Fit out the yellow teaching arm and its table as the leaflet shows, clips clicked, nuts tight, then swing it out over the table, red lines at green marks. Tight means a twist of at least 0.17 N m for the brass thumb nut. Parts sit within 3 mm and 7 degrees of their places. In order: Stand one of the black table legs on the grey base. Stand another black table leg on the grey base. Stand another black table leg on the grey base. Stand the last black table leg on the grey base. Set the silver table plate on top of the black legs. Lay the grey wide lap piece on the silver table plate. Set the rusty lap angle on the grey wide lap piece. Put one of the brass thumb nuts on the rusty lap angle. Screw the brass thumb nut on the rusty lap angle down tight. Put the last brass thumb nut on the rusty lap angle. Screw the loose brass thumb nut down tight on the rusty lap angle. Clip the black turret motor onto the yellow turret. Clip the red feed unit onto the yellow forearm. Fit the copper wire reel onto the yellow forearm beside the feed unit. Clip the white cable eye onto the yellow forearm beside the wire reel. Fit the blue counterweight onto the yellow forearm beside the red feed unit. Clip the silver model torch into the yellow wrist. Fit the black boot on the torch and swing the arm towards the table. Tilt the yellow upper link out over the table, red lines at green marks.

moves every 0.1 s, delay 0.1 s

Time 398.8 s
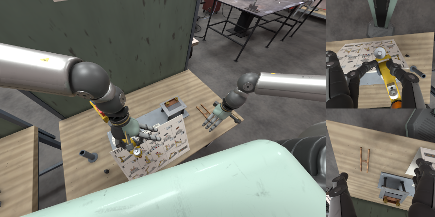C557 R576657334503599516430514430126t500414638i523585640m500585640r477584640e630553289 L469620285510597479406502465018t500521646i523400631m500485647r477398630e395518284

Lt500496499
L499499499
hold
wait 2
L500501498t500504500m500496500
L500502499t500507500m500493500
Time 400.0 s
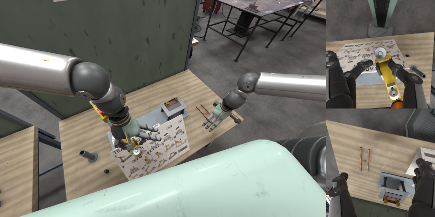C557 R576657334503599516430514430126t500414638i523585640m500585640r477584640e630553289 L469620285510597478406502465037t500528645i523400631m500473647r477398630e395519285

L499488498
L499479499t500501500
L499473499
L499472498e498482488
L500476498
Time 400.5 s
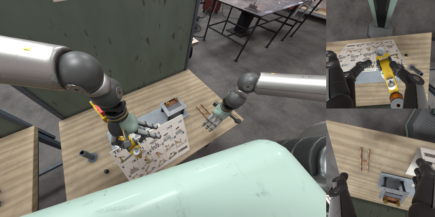C557 R576657334503599516430514430126t500414638i523585640m500585640r477584640e630553289 L469612285510597479406502465041t500530645i523400631m500471647r477398630e394514281

L500486498
hold
hold
hold
L499500499
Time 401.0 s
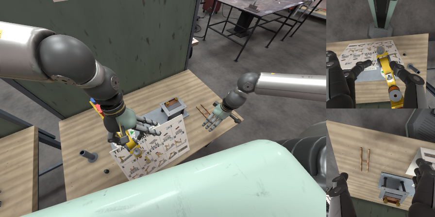C557 R576657334503599516430514430126t500414638i523585640m500585640r477584640e630553289 L469606285510597479406502465042t500530645i523400631m500471647r477398630e393510278

hold
L500501496t500496500i500498498m500504500
L503503492t500493500m500507500
L505506489t500490500m500510500
L505507488t500497499m500504499
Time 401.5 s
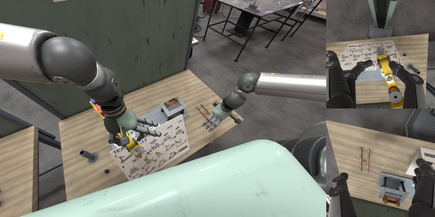C557 R576657334503599516430514430126t500414638i523585640m500585640r477584640e630553289 L469607284510597479406502465036t500528645i523400632m500474647r477398630e394510279

L505506488t500488496i500499499m500518494r500502502
L504506489t500498500i500497497m500502500r500500499
L503504491t500497501m500501502
Lt500497500i500497497m500504500r500499499
Lt500485494i500500499m500522490r500501500
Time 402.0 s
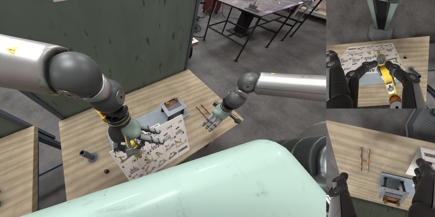C557 R576657334503599516430514430126t500414638i523585640m500585640r477584640e630553289 L472610279510597479406502465017t500519644i523401632m500484646r477400632e396512282

Lt500500501i500496497m500498501r500496497
Lt500503502i500496496
L499500498i500496497r500496496
Li500496496r500496496
Lm500498500
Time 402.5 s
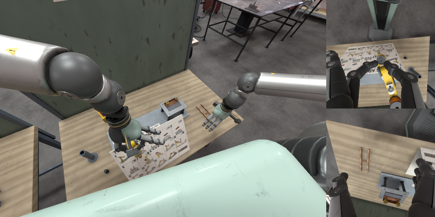C557 R576657334503599516430514430126t500414638i523585640m500585640r477584640e630553289 L472610279510597479406502465014t500517645i523401633m500485646r477400632e396513282

Lr500496496
hold
hold
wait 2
L499506499r500496496
L499513500
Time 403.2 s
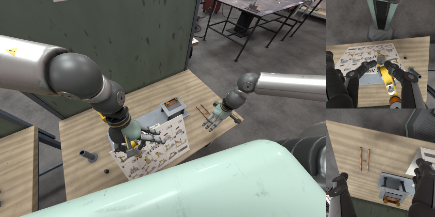C557 R576657334503599516430514430126t500414638i523585640m500585640r477584640e630553289 L472610279510597478406502465016t500518645i523398629m500483646r477401633e396513282

L499515500
L499514500e504506506
L499511499r500496496
L498508499
L498504499
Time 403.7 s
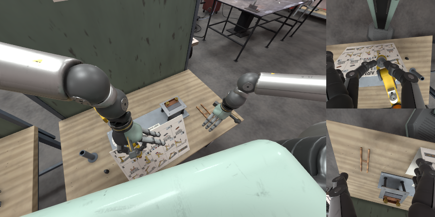C557 R576657334503599516430514430126t500414638i523585640m500585640r477584640e630553289 L472618279510597478406502465016t500518645i523398629m500483646r477402633e397517285

hold
Lt500500501
L499502499t500497501
Lt500497501
Lt500497501
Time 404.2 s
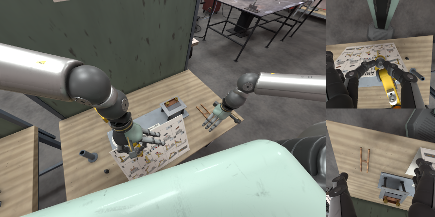C557 R576657334503599516430514430126t500414638i523585640m500585640r477584640e630553289 L472618280510597478406502465015t500514644i523398629m500482647r477402633e397517285

Lt500496501m500501500
Lt500496501
Lt500495500
Lt500495500
Lt500490495i500502502m500518493r500497497
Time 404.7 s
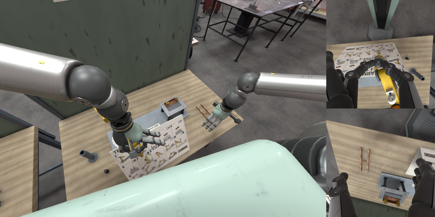C557 R576657334503599516430514430126t500414638i523585640m500585640r477584640e630553289 L472618280510597479406502465012t500510645i523398629m500480647r477402633e397517285

Lt500481489i500504504m500534483r500499500
Lt500475483i500506505m500544473r500503502
Li500506505r500505504
Li500506505r500506505
Li500507505r500507505
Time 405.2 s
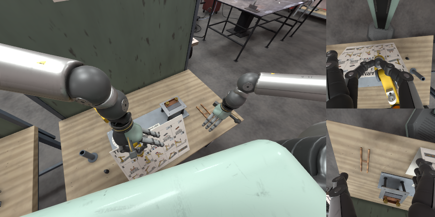C557 R576657334503599516430514430126t500414638i523585640m500585640r477584640e630553289 L472619280510597479406502465010t500508644i523404634m500480647r477405636e397517285

Li500507505r500504503
Li500506504r500503502
Li500506504r500502501
hold
Lr500502501
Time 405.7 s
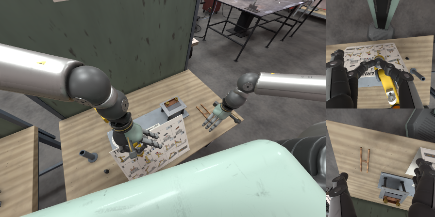C557 R576657334503599516430514430126t500414638i523585640m500585640r477584640e630553289 L472619280510597479406502465010t500508644i523413641m500480647r477412641e397517285

Lr500503502
hold
hold
L499502498
L499504499
L499505499
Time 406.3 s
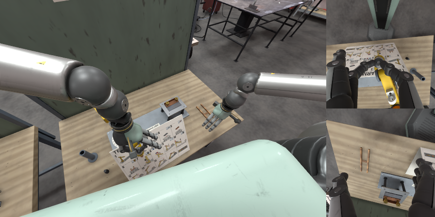C557 R576657334503599516430514430126t500414638i523585640m500585640r477584640e630553289 L472619280510597479406502465010t500508644i523415642m500480647r477415642e397517285

L498506499
L497506500
L497506500
hold
hold
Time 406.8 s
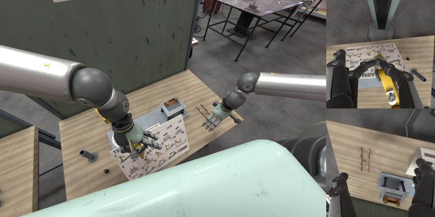C557 R576657335503599516430514430126t500414638i523585640m500585640r477584640e630553290 L472620280510597478406502465010t500507644i523415642m500480647r477415643e397519286

hold
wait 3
L496501501
L496498500
L496497500
L497497500
